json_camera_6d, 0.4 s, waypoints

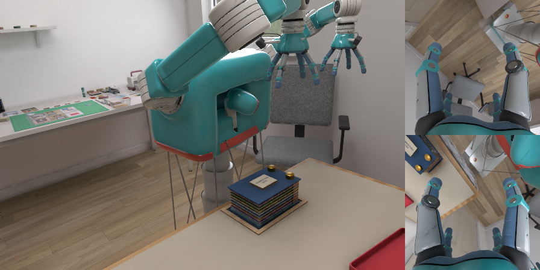R 253 -158 850, 8 93 35, 67 -31 67, 126, tips 0 -73 123, 72 0 123, 0 72 123, -72 0 123. L 509 -239 1091, 8 93 35, -67 31 -67, 126, tips 0 73 123, 73 0 123, 0 -73 123, -73 0 123. Base. Camera 1308, -8 -93 -36
{"right": {"position": [0.253, -0.158, 0.850], "rotation": [-0.735, -0.186, 0.652, 0.674, -0.312, 0.670], "gripper": 0.126, "thumb": [0.000, -0.073, 0.123], "index": [0.072, 0.000, 0.123], "middle": [0.000, 0.072, 0.123], "ring": [-0.072, 0.000, 0.123]}, "left": {"position": [0.509, -0.239, 1.091], "rotation": [0.735, 0.183, -0.652, -0.673, 0.310, -0.671], "gripper": 0.126, "thumb": [0.000, 0.073, 0.123], "index": [0.073, 0.000, 0.123], "middle": [0.000, -0.073, 0.123], "ring": [-0.073, 0.000, 0.123]}, "base": [0.000, 0.000, 0.000]}

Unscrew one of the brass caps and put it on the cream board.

{"right": {"position": [0.254, -0.156, 0.847], "rotation": [-0.735, -0.189, 0.651, 0.673, -0.314, 0.670], "gripper": 0.126, "thumb": [0.000, -0.073, 0.123], "index": [0.072, 0.000, 0.123], "middle": [0.000, 0.072, 0.123], "ring": [-0.072, 0.000, 0.123]}, "left": {"position": [0.511, -0.236, 1.088], "rotation": [0.736, 0.189, -0.650, -0.673, 0.313, -0.670], "gripper": 0.126, "thumb": [0.000, 0.073, 0.123], "index": [0.073, 0.000, 0.123], "middle": [0.000, -0.073, 0.123], "ring": [-0.073, 0.000, 0.123]}, "base": [0.025, 0.004, -0.171]}
